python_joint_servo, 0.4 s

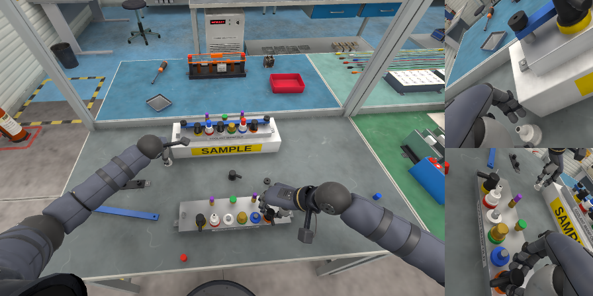R joints 27 49 -59 118 52 -52 -8, 389 -106 72, 0 0 -100, 43 90 0, 16, tips 15 30 124, 25 62 125, 5 61 125, -10 43 56, -22 42 51. L joints 23 36 -36 92 12 -69 58, 571 294 39, 0 0 -100, -92 -38 0, 36, tips 15 -21 124, 23 -72 125, 6 -72 125, -10 -40 66, -22 -40 59. Torso joints 849. Base. Camera 126 10 694, 62 8 -78, 14 -99 0
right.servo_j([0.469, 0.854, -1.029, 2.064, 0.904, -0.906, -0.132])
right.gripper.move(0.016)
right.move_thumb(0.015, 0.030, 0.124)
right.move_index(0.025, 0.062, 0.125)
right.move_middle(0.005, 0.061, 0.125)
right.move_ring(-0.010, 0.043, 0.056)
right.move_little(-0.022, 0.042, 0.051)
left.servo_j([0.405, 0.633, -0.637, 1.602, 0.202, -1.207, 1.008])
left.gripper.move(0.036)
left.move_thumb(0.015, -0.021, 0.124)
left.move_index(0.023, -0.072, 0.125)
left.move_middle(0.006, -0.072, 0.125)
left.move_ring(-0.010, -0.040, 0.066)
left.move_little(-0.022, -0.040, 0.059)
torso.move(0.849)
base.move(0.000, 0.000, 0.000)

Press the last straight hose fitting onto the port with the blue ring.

right.servo_j([0.473, 0.856, -1.026, 2.071, 0.905, -0.914, -0.126])
right.gripper.move(0.002)
right.move_thumb(0.019, 0.064, 0.109)
right.move_index(0.021, 0.044, 0.118)
right.move_middle(0.005, 0.044, 0.116)
right.move_little(-0.021, 0.042, 0.051)
left.servo_j([0.387, 0.615, -0.644, 1.559, 0.174, -1.160, 1.018])
left.move_thumb(0.015, -0.022, 0.124)
left.move_index(0.024, -0.072, 0.125)
